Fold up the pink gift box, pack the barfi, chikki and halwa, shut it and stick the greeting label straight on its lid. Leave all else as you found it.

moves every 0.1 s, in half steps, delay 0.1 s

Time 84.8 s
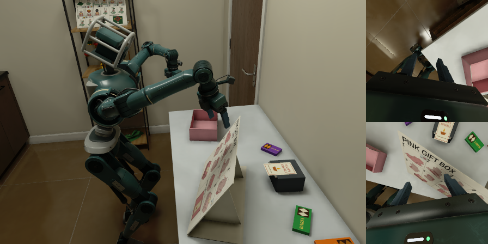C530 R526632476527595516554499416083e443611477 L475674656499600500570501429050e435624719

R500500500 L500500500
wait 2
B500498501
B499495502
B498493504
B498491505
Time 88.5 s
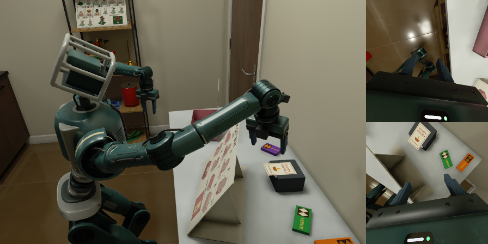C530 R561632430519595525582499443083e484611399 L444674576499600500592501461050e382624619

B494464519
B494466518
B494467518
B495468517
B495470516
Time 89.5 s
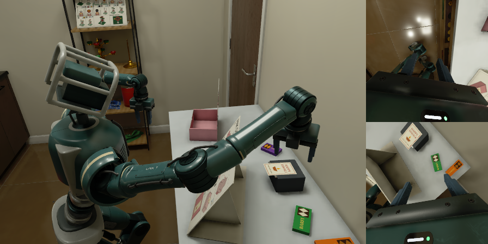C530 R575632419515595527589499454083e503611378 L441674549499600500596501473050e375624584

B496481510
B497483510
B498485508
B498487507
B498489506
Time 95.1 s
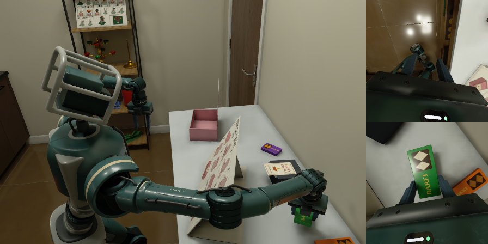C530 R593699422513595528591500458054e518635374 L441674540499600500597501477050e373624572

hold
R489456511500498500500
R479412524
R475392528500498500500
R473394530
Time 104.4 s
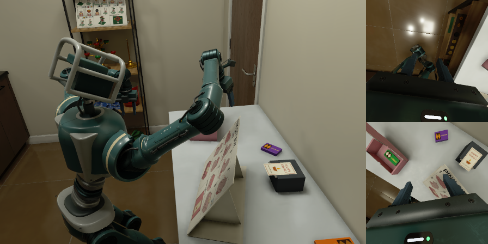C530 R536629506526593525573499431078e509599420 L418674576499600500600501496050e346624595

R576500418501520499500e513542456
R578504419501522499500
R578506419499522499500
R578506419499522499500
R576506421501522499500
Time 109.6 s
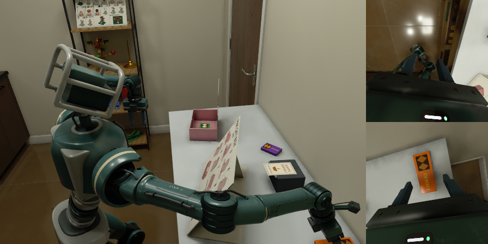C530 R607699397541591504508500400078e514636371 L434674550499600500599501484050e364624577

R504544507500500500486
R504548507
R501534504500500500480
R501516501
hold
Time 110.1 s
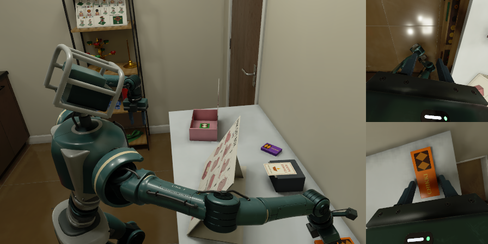C530 R608708398540591504508500400056e516639373 L434674550499600500599501484050e364624577

hold
R500494500
R497454503
R492412506500496500500
R480394511500492500500
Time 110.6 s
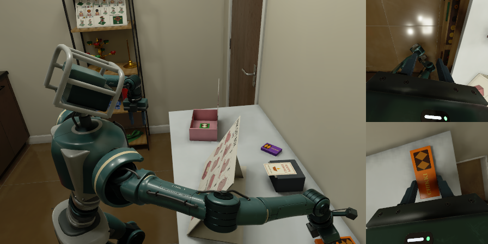C530 R607702399540591504508500400049e514636371 L434674550499600500599501484050e364624577

R469396517500488500500
R462398521500484500500
R460400523500482500500
R460400523500480500500
R459400524501480501500
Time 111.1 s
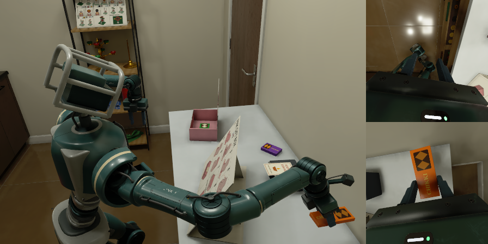C530 R598673404540591509522500402049e509632364 L434674550499600500599501484050e364624577

R456402527501482501500
R452404528500482500500
R445410535500478500500e490476496
R438418540500476500500
R428428547500470500500
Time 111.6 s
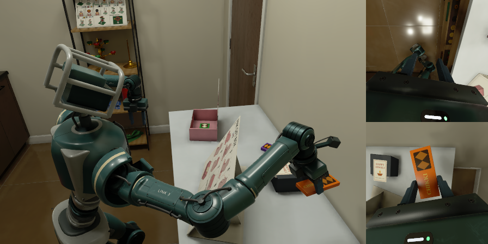C530 R584647411538591516540500408049e506627362 L434674550499600500599501484050e364624577

R422440552501462501500
R417450555501460501500
R411458558500460500500
R408464561500462500500
R409470562501464501500e496484501
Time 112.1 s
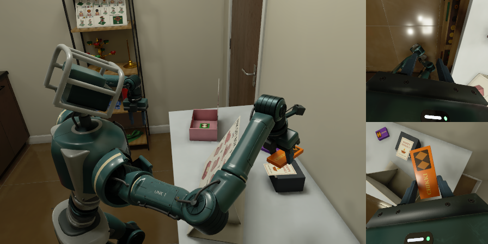C530 R562633425530591528569499427049e505625361 L434674550499600500599501484050e364624577

R409470562501462501500e496480504
R407470562500462500500e499480507
R405470564500462500500e503476514
R414472558501468501500e503472517
R446484537501480501500
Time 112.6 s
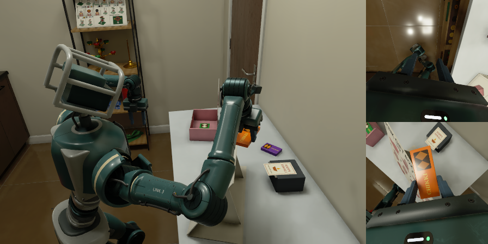C530 R536625441519591536589499455049e505618364 L434674550499600500599501484050e364624577

R482494513
hold
hold
hold
hold
hold
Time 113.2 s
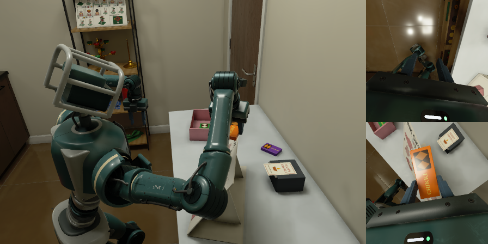C530 R532623444516591537592500460049e505617364 L434674550499600500599501484050e364624577

R501500501
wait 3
B501501500
B502503500
B503506500
B505510500
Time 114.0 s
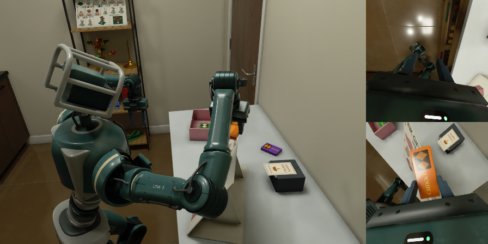C530 R532624446516591537592500460049e505617366 L434674551499600500599501484050e364624578

B508513500
B510516500
B511518501
B513521501
B514524500
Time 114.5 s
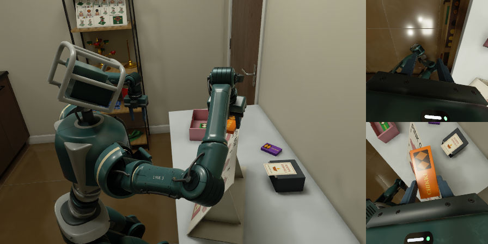C530 R531623456516591538592500460049e504617377 L432674562499600500599501484050e363624589

B516527500
B517529501
B519531501
B519533500
B521535500
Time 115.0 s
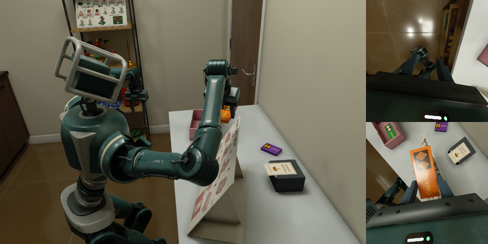C530 R529624475516591538592500460049e502617396 L431674581499600500599501484050e361624608

B521536501
B522537501
B523538501
B523539500
B523539501
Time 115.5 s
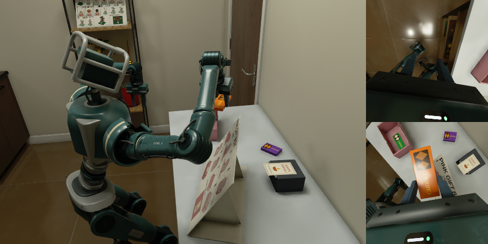C530 R527624500516591537592500460049e500617420 L428674605499600500599501484050e358624631

B523539501
B523539501
B523539500
B523538500
B522536501
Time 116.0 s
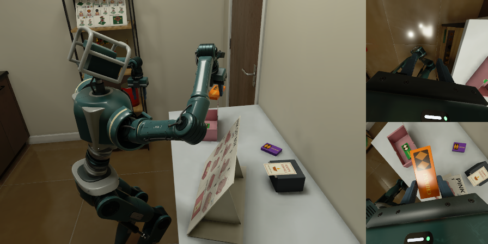C530 R525623522516591537592500461049e498617440 L426674627499600500599501485050e356624651

B521536501
B520534501
B519533500
B518530500
B517528500
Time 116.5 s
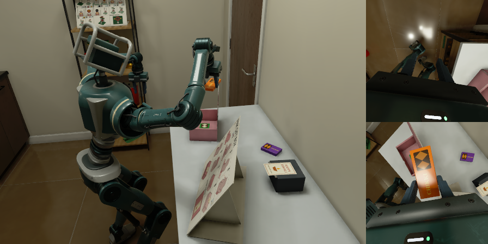C530 R523623544516591538592500461049e497617462 L423674649499600500599501485050e354624673

B515526501
B514523501
B512520500
B510517500
B509515500
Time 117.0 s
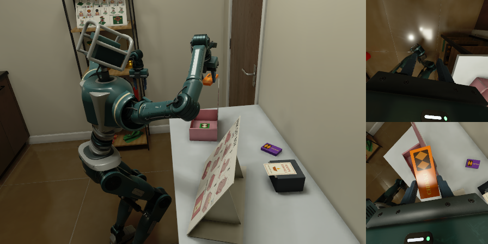C530 R521624559516591537592500461049e495617478 L422674664499600500599501485050e352624689

B507512500
B505509500
B503505501
hold
hold
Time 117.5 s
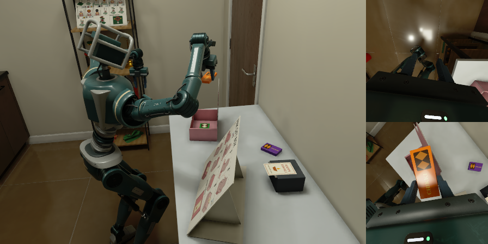C530 R521623565516591538592500461049e494617485 L421674670499600500599501485050e351624696

hold
hold
hold
R486536520500488500500
R470574538500476500500
R466590545500472500500
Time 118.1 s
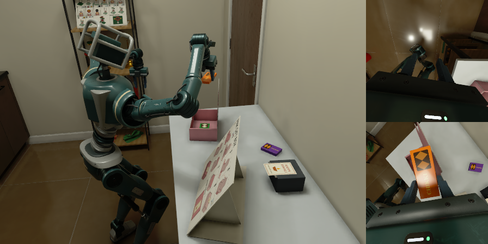C530 R519626567515591538593500464049e495618485 L421674669499600500599501485050e351624696

R467588544500474500500
R473592538500478500500
R483594531500484500500e504522496
R494600523500490500500e503524494
R506602517e503524494
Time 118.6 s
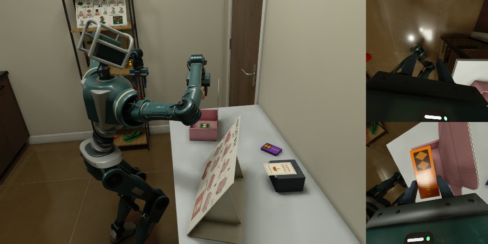C530 R512652577506591540599500486049e497626484 L421674669499600500599501485050e351624696

R510602513
R511602511
R510600507
R508602506
R506602503
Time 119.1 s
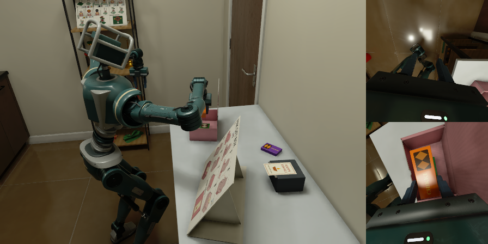C530 R514683581505591540599500488049e499634484 L421674669499600500599501485050e351624696

R501598501e508514511
R500580500
R501554499500502497514
R501528499
R500508500500500500500
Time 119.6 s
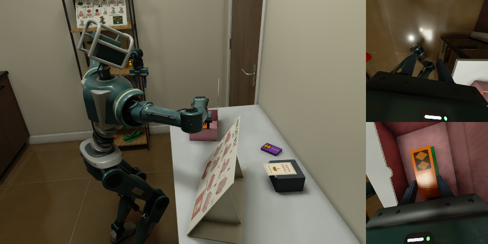C530 R514704581506591540599500487058e501637486 L421674669499600500599501485050e351624696

hold
hold
hold
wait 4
R500452497
R499404496
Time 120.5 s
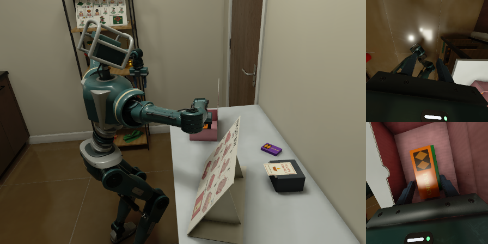C530 R514703581505591540599500487063e500636485 L421674669499600500599501485050e351624696

R497388486500504500500
R494394472499510501503
R496402453500516503500
R493408439501522501504
R496412431500524500500
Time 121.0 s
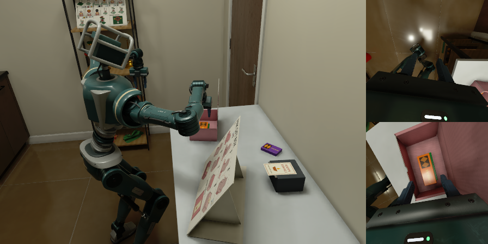C530 R514674574509591540598500478069e493637477 L421674669499600500599501485050e351624696

R503416429499526501504
R524420431499538501500
R547428431499550501504
R572442436499560501500
R592456442500566500504
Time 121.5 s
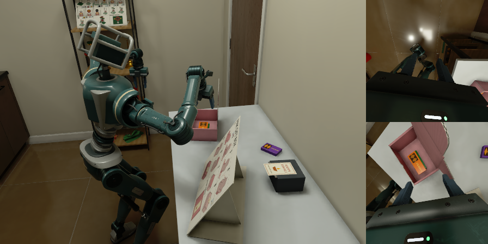C530 R520653555522591534584500445076e489638473 L421674669499600500599501485050e351624696

R602464449500568500500e511474514
R605468449499570501504e516466518
R606472451497570500500e520462525
R608482452499570499500e523464531
R606506459499570499500
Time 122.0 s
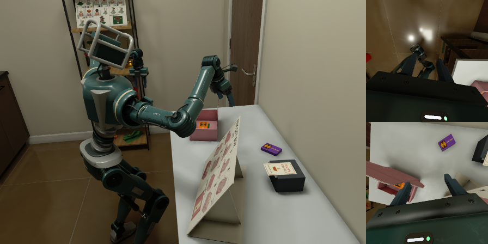C530 R548643541537592515535501406084e493630478 L421674669499600500599501485050e351624696

R603532468499570499500
R596556480499564499500
R588574489499560499500
R581584493499556499500
R575588496499554499500
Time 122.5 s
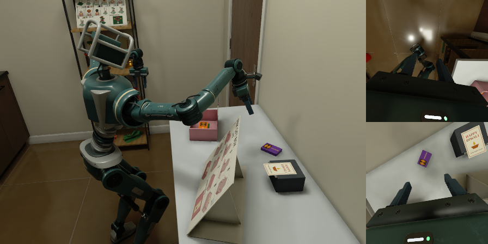C530 R573655535539592491476501403084e501626490 L421674669499600500599501485050e351624696

R568594497499550499500e537502562
R558598499499544499500e532508561
R544604499497534497500
R535610499497528497500
R528610500499524499500
